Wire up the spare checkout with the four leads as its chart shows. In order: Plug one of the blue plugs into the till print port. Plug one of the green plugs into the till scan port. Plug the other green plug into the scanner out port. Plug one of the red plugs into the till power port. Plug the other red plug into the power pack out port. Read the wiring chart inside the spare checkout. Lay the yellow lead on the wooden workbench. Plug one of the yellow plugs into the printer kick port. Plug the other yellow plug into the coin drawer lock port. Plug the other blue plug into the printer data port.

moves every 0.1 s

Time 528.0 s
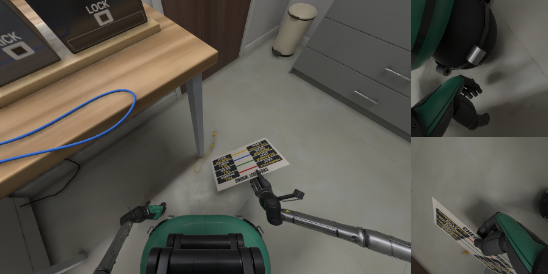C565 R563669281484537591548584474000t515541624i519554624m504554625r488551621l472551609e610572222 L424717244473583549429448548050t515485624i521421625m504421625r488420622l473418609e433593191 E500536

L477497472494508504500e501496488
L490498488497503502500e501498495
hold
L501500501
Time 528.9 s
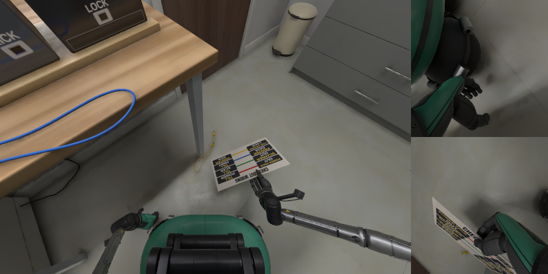C565 R563669281484537591548584474000t515541624i519554624m504554625r488551621l472551609e610572222 L418716236473585546435449556050t515485624i521421625m504421625r488420622l473418609e433592188 E500536

B508494500
B514488500
B520481500
B526475500
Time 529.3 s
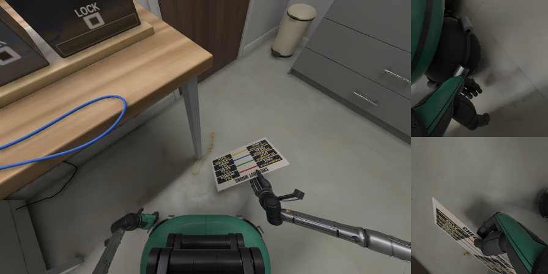C565 R563669282484537591548584474000t515541624i519554624m504554625r488551621l472551609e610572222 L419716236473585546435449556050t515485624i521421625m504421625r488420622l473418609e433592188 E500536

B532471500
Rt503531484i501481491 B537467500
B541463500
B545459500
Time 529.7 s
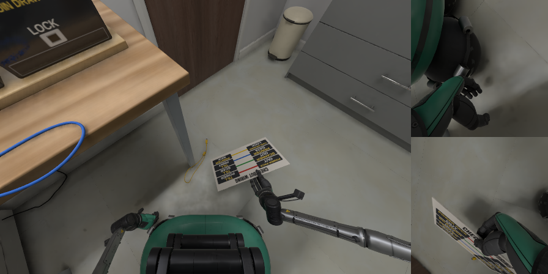C565 R563669281484537591548584474000t514541624i519554624m504554625r488551621l472551609e610572222 L419716236473585546435449556050t515485624i521421625m504421625r488420622l473418609e433592188 E500536

B547457500
B548456500
B548457500
B548457500
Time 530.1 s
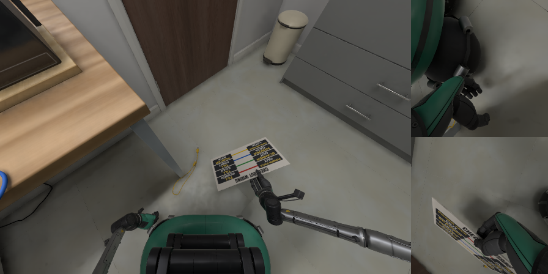C565 R563669281484537591548584474000t514541624i519554624m504554625r488551621l472551609e610572222 L418716236473585546435449556050t515485624i521421625m504421625r488420622l473418609e433592188 E500536

B546458501
B543460501
B540464500
B536468500
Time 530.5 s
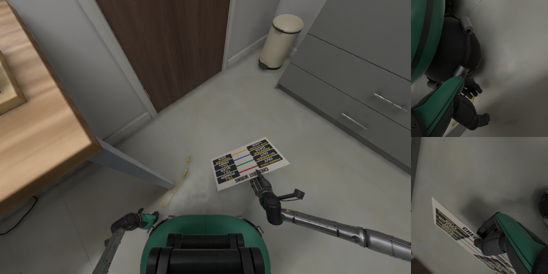C565 R563669281484538591547584474000t514541624i519554624m504554625r488551621l472551609e609572222 L418716236473585546435449556050t515485624i521421625m504421625r488420622l473418609e433592188 E500536

B531473500
B524478500
B518483500
B512489500
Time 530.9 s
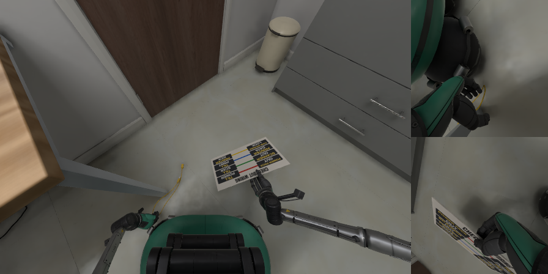C565 R563669281484538591547584474000t514541624i519554624m504554625r488551621l472551609e609572222 L418716236473585546435449556050t515485624i521421625m504421625r488420622l473418609e433592188 E500536

Ri500482492
hold
Rt502531484i498486494
Ri494496499r500495497l501499500
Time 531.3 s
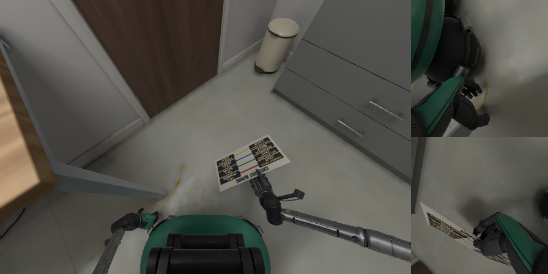C565 R563669282484537591548584474000t515540624i527552624m504554625r488553622l472552609e610572222 L419716236473585546435449556050t515485624i521421625m504421625r488420622l473418609e433592188 E500536

Rt502533483i494495498l502499500
Rt503531484i497486494l501500500
Ri497480491m501492496r501498499
Rt502530484i497478490m501491496l499500500
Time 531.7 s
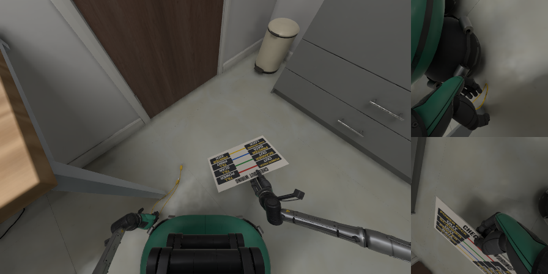C565 R563669281484537591548584474000t515543624i523557626m504554625r487551620l474551609e610572222 L419716236473585546435449556050t515485624i521421625m504421625r488420622l473418609e433592188 E500536

Ri496480491
Ri496482492
hold
Ri494484493l501499500 L502503501
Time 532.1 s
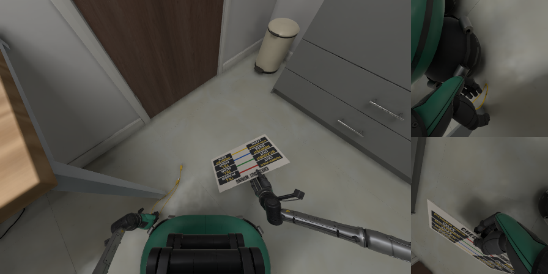C565 R563669281484537591548584474000t516541624i528553625m505554625r488553621l473551609e610572222 L418716236473585546435449556050t515485624i521421625m504421625r488420622l473418609e433592188 E500536

Ri493489495 L505510502500499501500e497503510
Rt502533482i494487494 L507516503501498502500e495505515
Rt503532483i497482492l499499500 L507518502501497503500e495505518
L507518503e497506521
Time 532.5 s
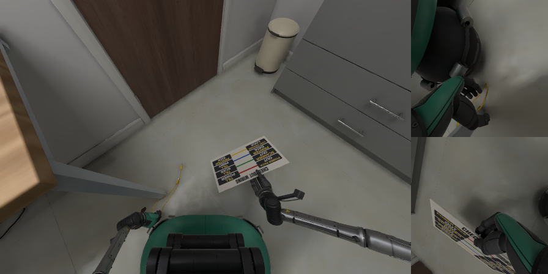C565 R563669281484538591548584474000t515542624i525555625m505554625r488552620l474550609e610572222 L421721237470583546435447554050t515485624i521421625m504421625r488420622l473418609e432594193 E500536

Ri494483493l500499500 L506516504500498502500e497505524
Rt502534482i492489495l502498499 L505515503e497505524
Ri494486493 L502512503500499501500e498504521
Rt504532483i499480490r500498499l499499500 L500510503e499504520
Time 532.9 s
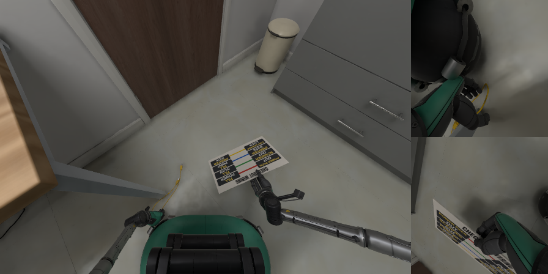C565 R563669281484538591548584474000t515542624i522556626m505554625r488552620l475549609e610572222 L422728238467583546435445552050t515485624i521421625m504421625r488420622l473418609e431596203 E500536

L499508504e499503521
L498508505
L498508504
Ri500479490l500501500 L499507503
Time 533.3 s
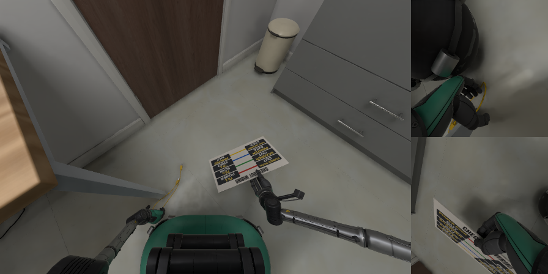C565 R563669281484537591548584474000t515542624i519555625m504554625r488552620l473549609e610572222 L421731240467582546435445552050t515485624i521421625m504421625r488420622l473418609e432597212 E500536

hold
hold
Ri498481491
hold
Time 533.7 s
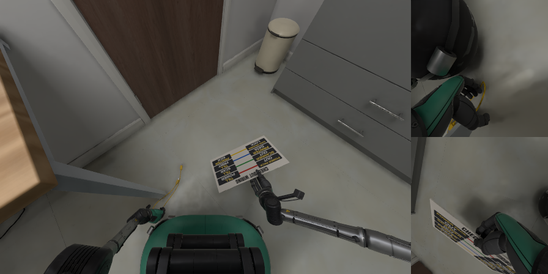C565 R563669281484537591548584474000t515542624i521555625m505554625r487552620l473550609e610572222 L421732240467582546435445552050t515485624i521421625m504421625r488420622l473418609e432597216 E500536

hold
Ri502478490r500499500l500499500
hold
hold
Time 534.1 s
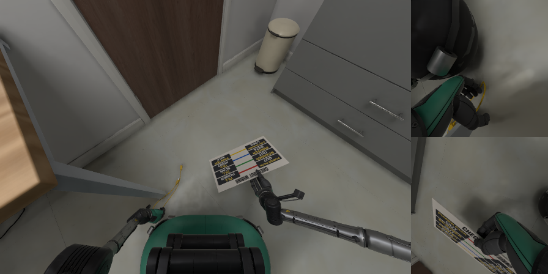C565 R563669281484537591548584474000t515542624i520555625m505554625r487552621l473549609e610572222 L421732240467583546435445552050t515485624i521421625m504421625r488420622l473418609e432597216 E500536

Ri499480491r500498499 L501500499
hold
hold
hold
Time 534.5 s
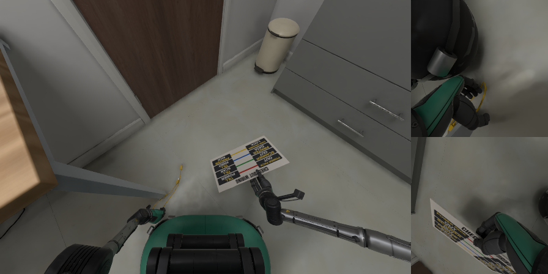C565 R563669281484537591548584474000t516542624i521555625m505554625r487552620l473549609e610572222 L422732240467583546435445552050t515485624i521421625m504421625r488420622l473418609e432597216 E500536

Lt500497500i500503500m500503500r500503500l500503500
Lt500495500i500505500m500505500r500505500l500505500
Lm500505500r500505500l500505500
Lt500496500i500505500m500505500r500505500l500505500
Lt500496500i500505500m500505500r500505500l500505500
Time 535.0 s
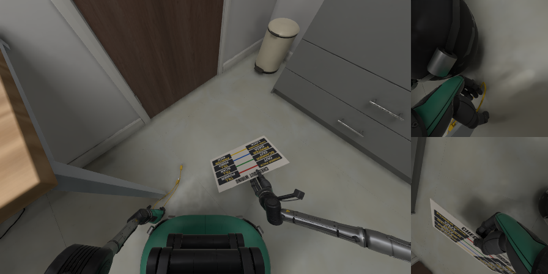C565 R563669281484537591548584474000t516542624i521555625m505554625r487552620l473549609e610572222 L422732240467583546435445552039t515481624i521426625m504426625r488425622l472424609e432597216 E500536

Li500505500m500505500r500505500l500505500
Lt500497500i500505500m500505500r500505500l500505500
Lt500496500i500505500m500505500r500505500l500505500
Li500505500m500505500r500505500l500505500
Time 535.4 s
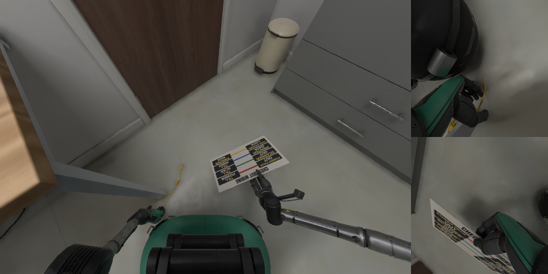C565 R563669281484537591548584474000t516542624i521555625m505554625r487552620l473549609e610572222 L422732240467583546435445552029t515477624i521432625m504433625r488432622l472430609e432597216 E500536

Lt500496500i500505500m500505500r500505500l500505500
Lt500496500i500505500m500505500r500505500l500505500
Lt500496500i500505500m500505500r500505500l500505500
Lt500496500i500505500m500505500r500505500l500505500
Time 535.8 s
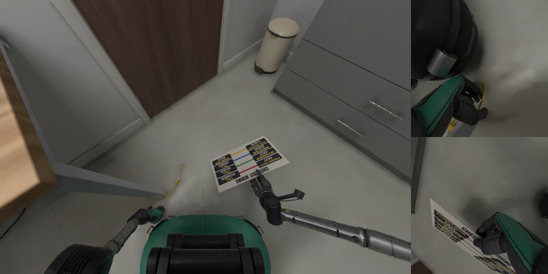C565 R563669281484537591548584474000t516542624i521555625m505554625r487552620l473549609e610572222 L422732240467583546435445552018t515472624i521439625m504439625r488438622l472436609e432597216 E500536

Lt500496500i500505500m500505500r500505500l500505500
Lt500496500i500505500m500505500r500505500l500505500
Lt500495500i500505500m500505500r500505500l500505500
Lt499495500i500505500m500505500r500505500l500505500
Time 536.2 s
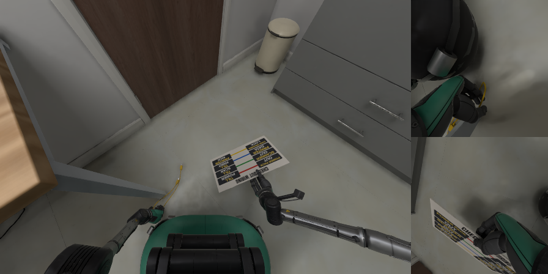C565 R563669281484537591548584474000t516542624i521555625m505554625r487552620l473549609e610572222 L422732240467583546435445552007t516467624i521445626m504445626r488444622l472443609e432597216 E500536

Lt499495500i500505500m500505500r500505500l501504500
Lt500495500i500506499m500506500r500506500l501505500
Lt500495500i500506499m500505500r500506500l500505500
Rt501532483i498481491l501499499 Lt500495500l500504500
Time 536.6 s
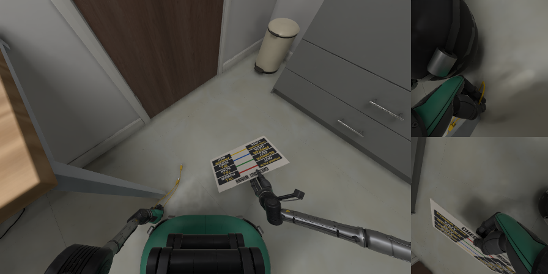C565 R563669281484537591548584474000t516542624i521555625m505554625r487552620l473549609e610572222 L422732240467583546435445552000t515462625i521450625m504452626r488451622l472449609e432597216 E500536

Lt500494500
Lt500493499
Lt500492499m500501499
Lt501492498i499504499m500502499
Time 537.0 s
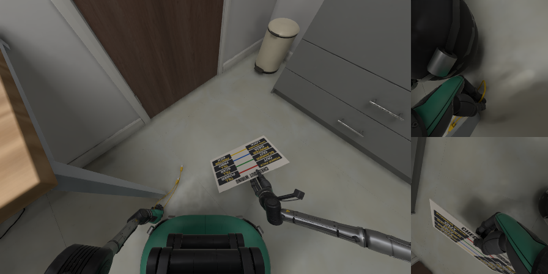C565 R563669281484537591548584474000t516542624i522554625m505554625r487552620l474549609e610572222 L422732240467583546435445552000t514460626i522451625m504452626r488453622l472451609e432597216 E500536

Lt502485494i499508496m500505497
Lt503477490i498513494m501507496
Lt503476489i498514494
Lt503477490
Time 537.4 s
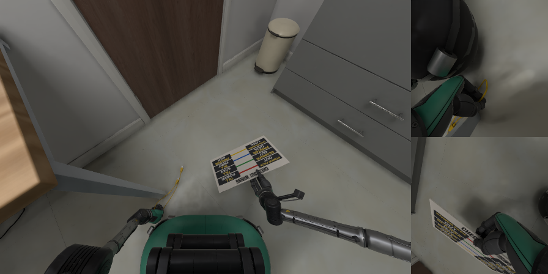C565 R563669281484537591548584474000t516542624i522554625m505554625r487552620l474549609e610572222 L422732240467583546435445552000t514457624i521451625m505453625r488453622l472451609e432597216 E500536

hold
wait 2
Lm500502498r501501498l502500499
Lm500507496r502508496l505505498
Lm500508495r502508495l505505497
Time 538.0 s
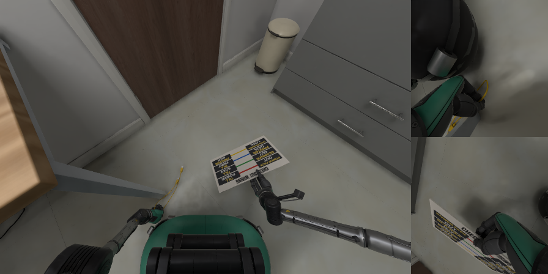C565 R563669281484537591548584474000t516542624i522554625m505554625r487552620l474549609e610572222 L422732240467583546435445552000t513458624i518450625m505452625r488454621l475452608e432597216 E500536

Lr502508495
hold
Lr500504497l502502498
Lr500504497
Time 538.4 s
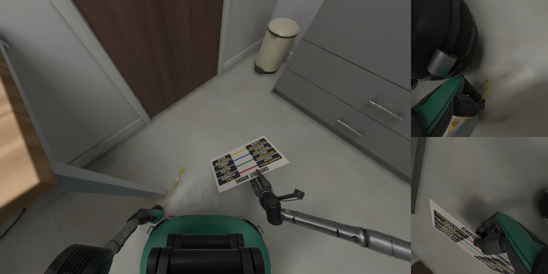C565 R563669281484537591548584474000t516542624i522554625m505554625r487552620l474549609e610572222 L422732240467583546435445552000t514458625i518450625m506452625r490460617l478456606e432597216 E500536

Lr500504497
Lr501503497l502501498
Lr501503497
Lm499508495l501501498
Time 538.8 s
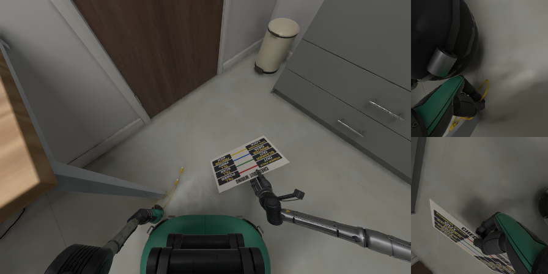C565 R563669281484537591548584474000t516542624i522554625m505554625r487552620l474549609e610572222 L422732240467583546435445552000t514458625i518450625m506452625r490463615l480459603e432597216 E500536

Lr500503497l501502498
Ri497480490r501498500l499499500 Lm500508495l501502498
Lr500503497l501502498
Lm501508495r500503497l501502498
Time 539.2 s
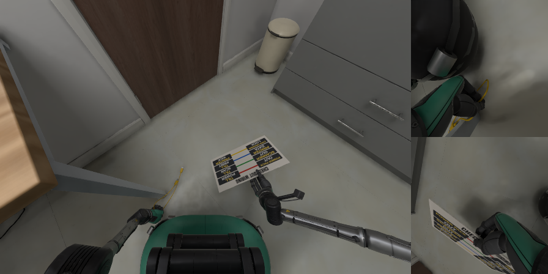C565 R563669281484537591548584474000t516541624i522554625m505554625r488552621l473549609e610572222 L422732240467583546435445552000t513458624i518450625m505453624r490464613l480461601e432597216 E500536

Lr500503497l501501498
Lr500503497l501501498
Lr500502497l501501498
Ll501501498
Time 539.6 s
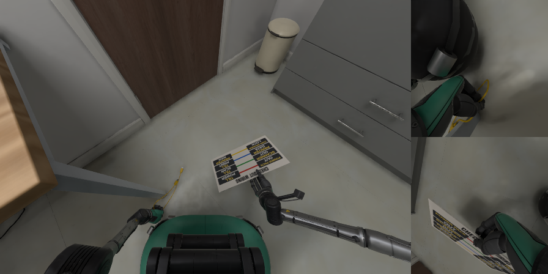C565 R563669281484537591548584474000t516541624i523554625m505554625r488552621l472549609e610572222 L422732240467583546435445552000t513458624i518450625m503454624r490466611l482463598e432597216 E500536

Lr501502497l501501498
Lr501502497l501501498
Ri497481491r500497499l502499499 Lr501502497l501501498
Lm502507495r500502497l500501498
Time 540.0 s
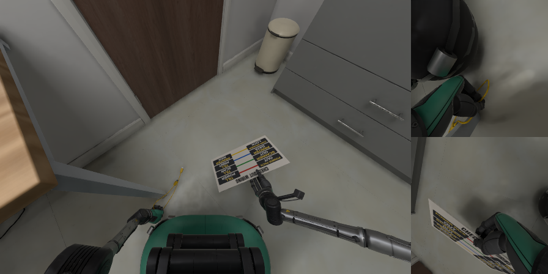C565 R563669281484537591548584474000t516541624i522554625m505554625r488552621l473549609e610572222 L422732240467583546435445552000t513458624i518450625m503454624r491467608l483464595e432597216 E500536

Lr500502497l500501498
Ri499479490r501497499 Lr500502497l500501498
Lm502508495r500502496l500501498
Rl499500500 Lr500502496l500501498
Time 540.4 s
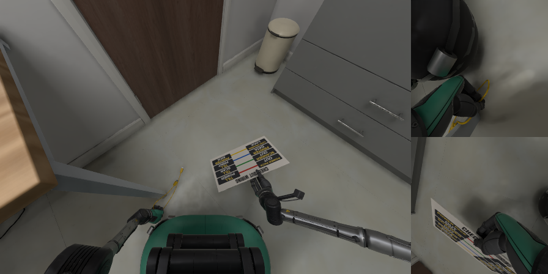C565 R563669281484537591548584474000t515542624i520554625m505554625r488552621l474549608e610572222 L422732240467583546435445552000t513458624i518450625m503454623r491467606l483466593e432597216 E500536

Lr500502496l500501498
Lr500503496l500501498
Ll500501498
Lr501502496l500501498
